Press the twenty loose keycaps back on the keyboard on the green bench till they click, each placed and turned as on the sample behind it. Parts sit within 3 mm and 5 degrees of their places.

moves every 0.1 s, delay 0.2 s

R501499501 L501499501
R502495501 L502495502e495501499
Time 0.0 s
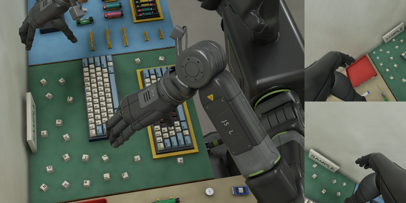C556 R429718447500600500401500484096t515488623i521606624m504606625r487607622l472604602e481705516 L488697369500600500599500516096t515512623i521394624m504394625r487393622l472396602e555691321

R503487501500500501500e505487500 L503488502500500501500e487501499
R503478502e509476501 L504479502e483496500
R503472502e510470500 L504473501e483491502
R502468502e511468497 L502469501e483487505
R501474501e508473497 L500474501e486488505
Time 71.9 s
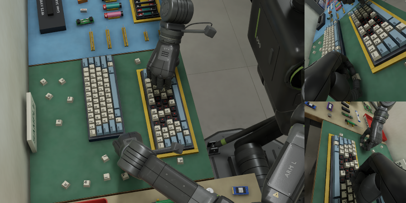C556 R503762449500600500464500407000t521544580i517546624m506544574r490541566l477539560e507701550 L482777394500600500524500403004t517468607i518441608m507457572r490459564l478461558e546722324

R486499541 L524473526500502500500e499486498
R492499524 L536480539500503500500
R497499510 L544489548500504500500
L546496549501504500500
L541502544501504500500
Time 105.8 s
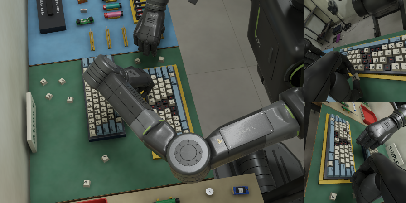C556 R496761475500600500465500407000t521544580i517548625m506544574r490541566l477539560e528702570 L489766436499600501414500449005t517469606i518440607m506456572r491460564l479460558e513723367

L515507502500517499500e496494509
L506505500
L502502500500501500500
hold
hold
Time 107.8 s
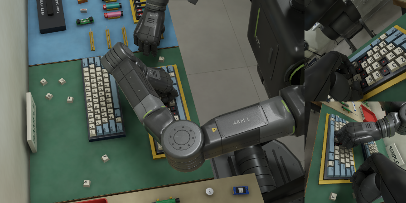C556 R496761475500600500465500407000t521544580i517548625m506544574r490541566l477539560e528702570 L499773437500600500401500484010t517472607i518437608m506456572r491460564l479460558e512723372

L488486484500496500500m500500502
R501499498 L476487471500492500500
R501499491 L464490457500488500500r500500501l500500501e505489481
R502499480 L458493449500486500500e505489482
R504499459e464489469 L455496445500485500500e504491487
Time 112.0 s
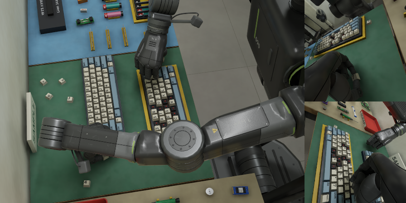C556 R496761460500600500464500407000t521544580i517548624m506544574r490541566l477539560e515698559 L461775396500600500417500444005t517468606i518440608m506456572r490460564l479460558e512719369

R499500529 L517481517500462500500
R499499512 L521489520501454500500
R500499503i500501500 L522495522501452500500
L522498523501450500500e534503455
Ri500501500 L521499524501450500500e532496462
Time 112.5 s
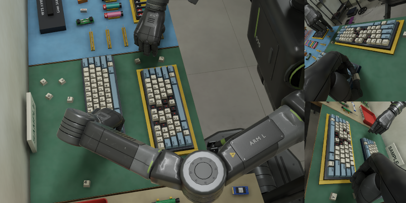C556 R496761475500600500465500406000t521544580i517547624m506544574r490541566l477539560e529701571 L469766404500600499466499406005t517468606i518440608m506456572r490460564l479460558e523719345

L520499523501454501500
Ri500502501 L518499521501459501500
Ri500502501 L517500519501461500500
L516500518501463500500
L516499518501464500500e500499500
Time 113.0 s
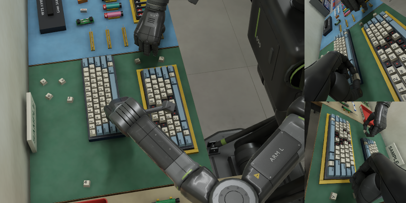C556 R496761475500600500465500407000t521544580i518547624m506544574r490541566l477539560e529701570 L478767415500600499541499409005t517468606i518440608m506456572r490460564l479460558e534715332

L516499518501463500500
L516499519500461500500
L517499520500459500500
L518498522500455501500
L518499522500454501500
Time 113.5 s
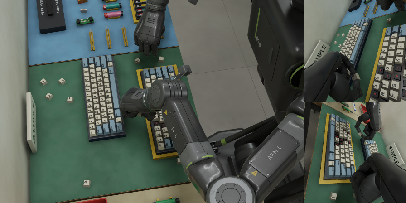C556 R496761475500600500465500407000t521544580i518548624m506544574r490541566l477539560e528701570 L487767424501600499588499453005t517468606i518440608m506456572r490460564l479460558e530717336

L516501520500458501500e467510550
L514504515500466500500i500502499e474509544
L509506508500480500500
L504506503500491499500
L501503499
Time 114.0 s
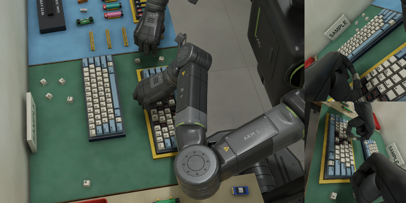C556 R496762475500600500465500407000t521544580i518548624m506544574r490541566l477539560e528701570 L494768433500600501599500514005t517468606i518440608m506456572r490460564l479460558e517722357

L501501499499500500500
hold
hold
hold
hold
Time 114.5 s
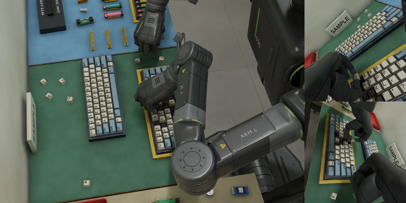C556 R496761475500600500465500406000t521544580i518548624m506544574r490541566l477539560e528701570 L494769433500600500599500516005t517468606i518440608m506456572r490460564l479460558e517723358

L501499498
R501498498 L501499497
hold
hold
hold
L501505500
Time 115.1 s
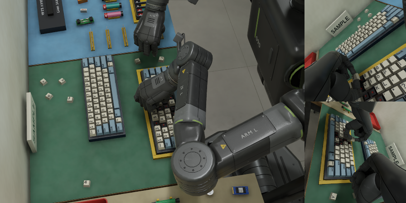C556 R496761475500600500464500407000t521544580i518548624m506544574r490541566l477539560e528701570 L494769433500600500599500515005t517468606i518440608m506456572r490460564l479460558e517723357

L501510500
L501511499
L501507499
L501504499
L501502500i500501500
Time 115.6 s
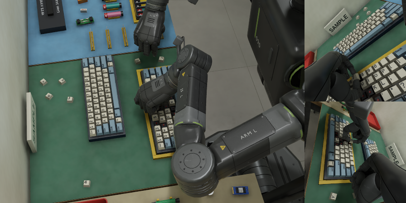C556 R496761475500600500464500407000t521544580i518548624m506544574r490541566l477539560e528701570 L494773433500600500599500515005t517468606i518440608m506456572r490460564l479460558e517725357

L501501500
Lt500501500i500499500
Lt500502500i500498500
L501498499t500503501i500497500
L501496499t500503500i499497500
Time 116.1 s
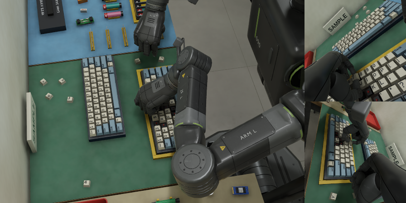C556 R496761475500600500465500407000t521544580i518548624m506544574r490541566l477539560e528701570 L494774433500600500599500515006t517469606i518439608m506456572r490460564l479460558e517726358

L501494499t500501500
L502491497502500500500t500499500i500499500m500500501r500500501l500500501
R501499498 L503489493505500501500m500500502r500500502
R501499491 L509488478513502502500l500500502
R500499483 L516490462522503503500e553503429
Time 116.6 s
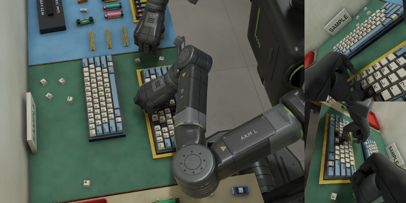C556 R496761475500600500465500407000t521544580i518548624m506544574r490541566l477539560e528701570 L495771432500600503599500515009t517470607i518436608m506457573r490460565l479460558e518725355

R500499471 L520492450526504504500e578501416
R500499459 L522494447525504503500e595496422
R500500452 L522496448523504503500e604489437
R498499445 L524499445518502502500
R498499436e456494436 L527505438511501501500
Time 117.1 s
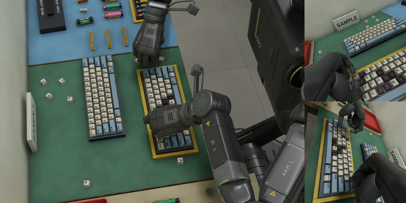C556 R495761459500600500465500406000t521544580i518548624m506544574r490541566l477539560e514698558 L503767411497591541600500509008t517470607i518436608m506457574r490460566l479460559e556724318

R498499440e464495439 L525510444505501501500
R499499457e478497456 L518515459
R499499479 L509512479
R499500494
hold
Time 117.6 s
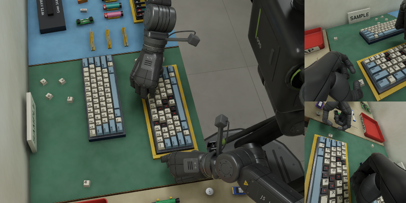C556 R494761434500600501465501407000t521544580i518548624m506544574r490541566l477539560e498696534 L513772388496586550600500507008t517470607i518436608m506457574r490460566l479460559e592713310

L500499501
hold
hold
hold
R500499503 L499499502
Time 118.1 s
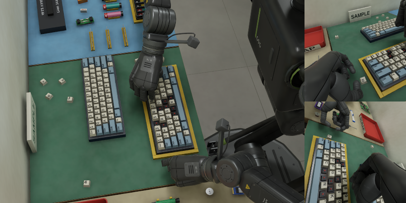C556 R493762434500600500464500407000t521544580i518548624m506544574r490541566l477539560e498696534 L513772387496586550600500507008t517470607i518436608m506457574r490460566l479460559e592713310

L499499503
L499499503
hold
hold
R500501501 L501500501
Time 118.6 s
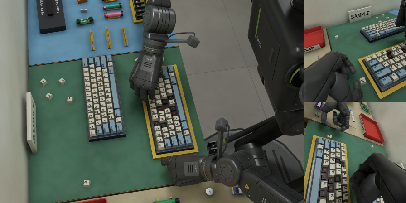C556 R493761434500600500465500407000t521544580i518548624m506544574r490541566l477539560e498696534 L512772388496587550600500507008t517470607i518436608m506457574r490460566l479460559e591713310

R500508501 L500506505
R500515502 L500512508
R500517502 L499515510
R500514501 L499514509
R500513501 L499511508
R501513501 L500508506t500498500i500503500
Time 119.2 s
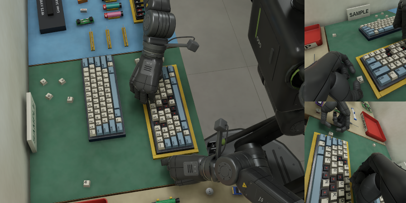C556 R493767435500600500465500406000t521544580i518548624m506544574r490541566l477539560e498700534 L512777391496586550600500507008t517470607i518436608m506457574r490460566l479460559e587717310

R501514502i499501500 L500504504t500495500i500505500
R501517503i499503501 L500502502500501500500i500505500
R501518504i499503501 Li501506500
R501516505i499507502 Lt500501499i500502499
R502508505e499499499 Lm500500499r500500499l500500499
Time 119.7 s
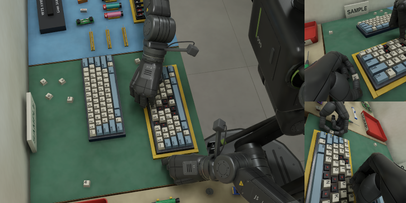C556 R493769434499600498465498406000t521543580i518543623m506544574r490541566l477539560e497703534 L512780392496586550600500507004t517467607i518439609m506457574r490460566l479460559e585718310

R502500506
R502491505i499505502 Lm500500498
R501484504i499504502 L500497501
R501480507i500498500
R502482517i500499500 L500496501r500500499l501500499
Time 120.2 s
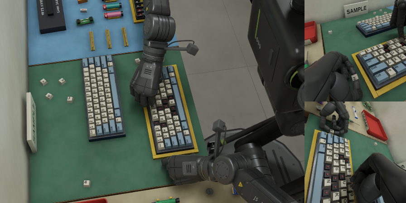C556 R493768435500600500464500407000t521544580i517549625m506544574r490541566l477539560e498699534 L512781392497586550600500506005t517469606i518440608m506456572r490460565l478460559e586719310

R503488536i500498499 L500491501
R505493554e531496552 L500484502
R506498565e542500561 L499476507500505500500
R506498562i500499500 L498472514500513500500
R505500545i500500501 L493475526499526500500
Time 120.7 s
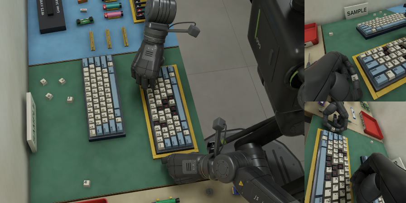C556 R495761451500600500464500407000t521544580i517548624m506544574r490541566l477539560e510697554 L512776393497586550600500506005t517469606i518440608m506457572r490460564l479460558e586717310

R503500526 L490482536499537500500
R500500511 L486489543500544500500
R499500504 L486495546501547500500
L487498551501550500500
L488498554500552500500
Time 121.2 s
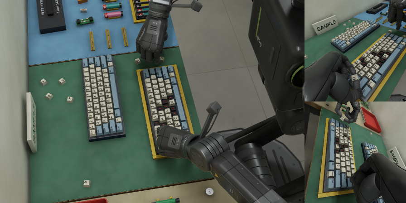C556 R497761467500600500465500407000t521544580i517547624m506544574r490541566l477539560e522699565 L509767408524587543588500453005t517469606i518440608m506457572r490460564l479460558e562718315

L490499553500550500500e421514555
L492501547501544500500e434511558
L495504533501531500500
L499505517501517501500
L501505504
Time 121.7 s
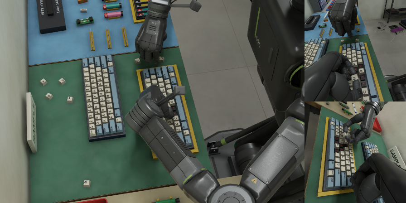C556 R497762468500600500465500407000t521544580i517547624m506544574r490541566l477539560e522699565 L504767432549586512525500403005t517469606i518440608m506457572r490460564l479460558e528725341

hold
hold
hold
hold
hold
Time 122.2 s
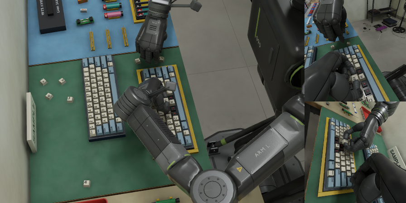C556 R497761468500600500465500406000t521544580i517547624m506544574r490541566l477539560e522699565 L504769434549587508516500401005t517469606i518440608m506457572r490460564l479460558e526726343

R501499499
R501499498 L502499498
hold
L502499499
hold
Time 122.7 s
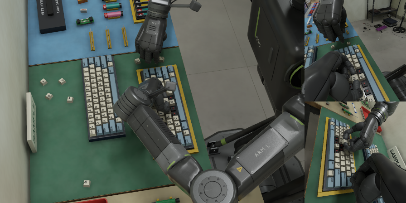C556 R497762467500600500465500407000t521544580i517547624m506544574r490541566l477539560e521699565 L504769434549587508516500401005t517469606i518440608m506457572r490460564l479460558e527726343

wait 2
Rt500500502i499504501
Rt499499517i498518504
Rt497482538i497533505
Rt495454541i498552500l501500499
Rt496449527
Rt497460507i500529495
Rt499481498l501500500
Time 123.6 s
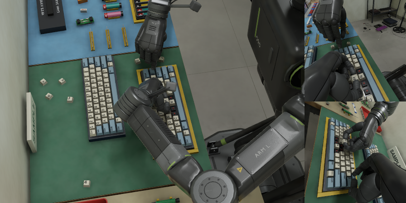C556 R497762467500600500465500407033t517518623i515586628m506544574r490541566l478539560e521699565 L504769434549587508516500401005t517469606i518440608m506457572r490460564l479460558e527726343

hold
Rt500497499
hold
hold
R500499499500501500500t499510501i500495501 L502504500500501500500
R497499499500503500500t499515501i500489501 L502509500
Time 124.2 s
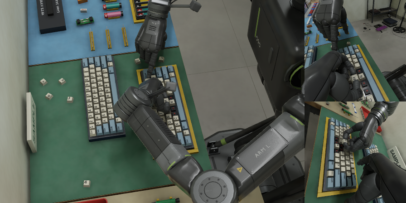C556 R497762467500600500465500407072t515488623i515605624m506544574r490541566l479539559e521699565 L504769434549587508516500401005t517469606i518440608m506457572r490460564l479460558e527726343

R490500499500508500500t500515498i500488501 L502511500500501500500
R483501498500513499500t500512493i500487495 L501508499
R473502498499519499500t501512486i500487488 L501504499
R466503498499523499500t501511485i501487483e489500490 L501501500
R461503497499526498500t501511489i501490487e486498487 L501500500
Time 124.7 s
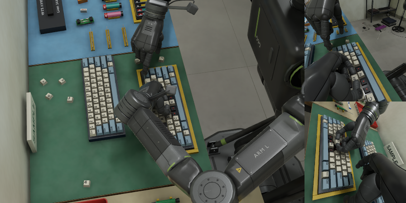C556 R492762467501600500453500412044t515507620i515588623m506544574r490541566l479539559e519699563 L505773434549587508515500401005t517469606i518440608m506457572r490460564l479460558e527729343

R460503497498528498500t501512494i501490493e485500485 L501501500t500501500i500499500
R459503497498529499500i502490499 L501500500t500502500i500498500
R460505497498528499500t501511499i501489500 L502499499t500501500i500499500
R459504496498528500500t500497500i500501500r500500499 L502495499t499501501i500499500
R459503497498528500500t500497500i500502499m500500499r500500498l500500499 L501491499t500502501i500499500
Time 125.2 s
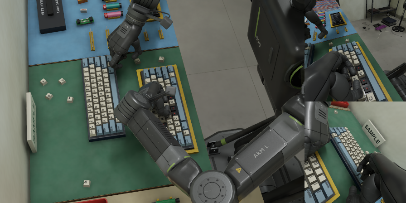C556 R471764466503600496418500443018t517524606i517570608m506544574r490541566l479539559e511700556 L505773434549587508515500401006t518469606i518439608m506457572r490460564l479460558e527729344

R460503497498529500500t500496500i501496500m500500501r500499500l501500500e482501475 L501485500t500501501i500498500m500500501r500500501l500500501
R460503497498529500500t500502500i500495500m500500501 L501481500499501502500t500499500
R460503497498528500500t500504500i500495500m500500501r500500501l500500501 L501478500498504511500t500499500m500500502r500500502
R460504497498528500500t500504500i500498500 L500479499498506520500l500500501e500478493
R461503497498528501500t500504500 L501482498498509529500
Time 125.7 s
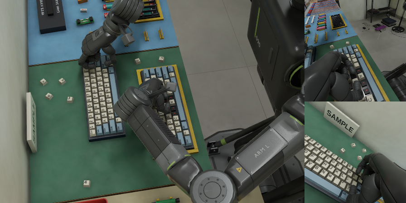C556 R450767465501600490401500490016t517524606i517565608m506544575r490540566l479539559e502702543 L505768434547588506514500401008t518470607i518437608m506457573r490460565l479461558e526724343

R461503497498528501500 L501487497497510533500
R460503497498528502500t501502500e485504461 L501492498498508527500
R460504497498528502500t500499500i500498500m500500499r500500499l501500499 L501496499499505516500
R461503497498527502500t501500500i500499500r500500499l501500500 L501499500500502507500
R463504497498526501500
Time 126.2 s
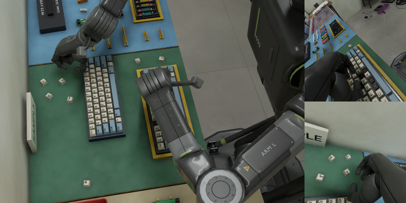C556 R429769464495599487408500538010t517529607i518564608m506544575r490540566l478539560e494705525 L503761433504600500500500400008t518470607i518437608m506457574r490460566l479461559e528716338

R470502497498521502500m500500499r500500499l500500499 L501500500
R478502498499516502500t500502500m500500501r500500501l500500501
R487500500500510501500l500500501 L501499500
R494499500500505501500r500500501l500500501
R498498501500502501500
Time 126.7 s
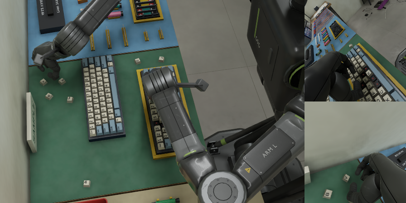C556 R412771463488599488428500569009t518529607i518563608m506543574r490540566l479539560e491710507 L503762433500600500499500400008t518470607i518437608m506457574r490460566l479461559e529717338

hold
hold
R501499500
hold
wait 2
L501499501
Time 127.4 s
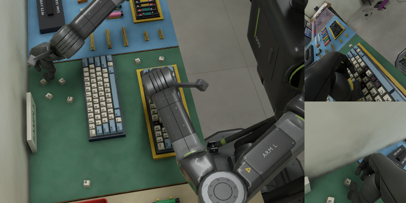C556 R411771463487598488430500571008t518530607i518563608m506543574r490540567l478539560e491710506 L503761433500600500499500400008t518470607i518437608m506457574r490460566l479461559e529717338

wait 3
Lt503498501i499496502m500500501
Lt524486502i498481509m499501515r500501505l500500501
Lt542469495i501454509m497472546r498491535l499500517
Lt544452482i504431491m497419545r494449554l492479540
Lt524445469i507442482m499397516r492404532l483436537
Lt496451468i509466480m501420488r493404498l482422512
Lt489471480i506488489r498440477l487441491
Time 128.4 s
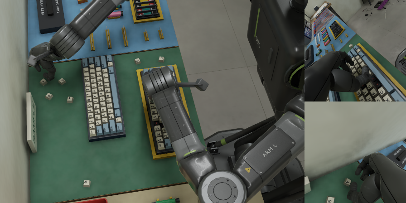C556 R411771463487598488430500571008t518530607i518563608m506543574r490540567l478539560e491710506 L503761433500600500499500400026t565435600i519378613m503409627r486437614l477454589e529717338

Lt494490492i502500500m500492494l497480491
Lt498507505i494522519m499519511r501504503l499496497
Lt494523513i491555530m499567515r502545521l502521511
Lt482536513i492582523m501597483r506589505l510556506
Lt470545503i497568510m502580458r507591466l516574478
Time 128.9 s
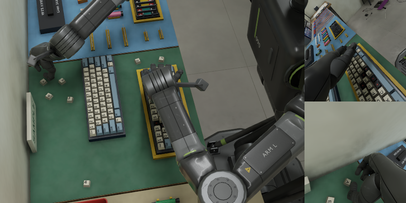C556 R411771463487598488430500571008t518530607i518563608m506543574r490540567l478539560e491710506 L502761433500600500499500400020t558401578i522369609m504364616r483361603l460385593e529717338

Lt471535496i500540499m502539456r505559449l514555462
Lt479524493i501515497l509521463
Lt490511495i500504499r501502487l504503484
Lt497503498i500504499m500500494r501500494l501501494
R501502500 L501504501t498502499i500503499l500500496
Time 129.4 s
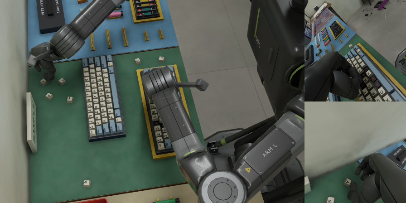C556 R411771463487598488430500571008t518530607i518563608m506543574r490540567l478539560e491710506 L502761433500600500499500400000t524453583i517447626m506456579r490460570l477461565e529717338

R500509500 L501512501t499501499i500503499r500500497
R499516499 L501517501
R498518499 L501515500
R499515498 L501513500
R500510499 L501513500
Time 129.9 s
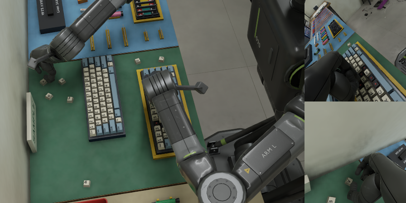C556 R411776463488598488430500571008t518530607i518563608m506543574r490540567l478539560e491714504 L503767433500600500499500400000t521455581i517452625m506456574r490460566l477461560e529720338

R500506499t500505500i501495500 L501513500
R500503500 L501516499i500499500
Ri501495500 L501518498i500498501e500505501
Rt500499499i500499499e499497498 Li500497501
Rm500500499r500500499l501500499 L502512494i499495502
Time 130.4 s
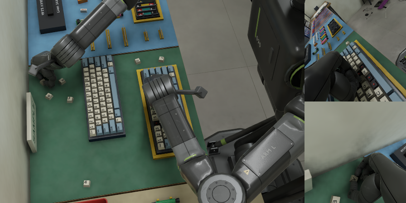C556 R410780462487598488430500571004t518533607i518560608m506543574r490540567l478539560e491716503 L502770435499600502499502400000t521455580i518457622m506456574r490460566l477461560e529721338

Rm500500498r500500498l501500498 L502504494i499493503
L502495494i498493503
L502487496
R501496500m500500499 L502480494500498500500i499495502
Rr500500499 L504480487500494500500i500499500
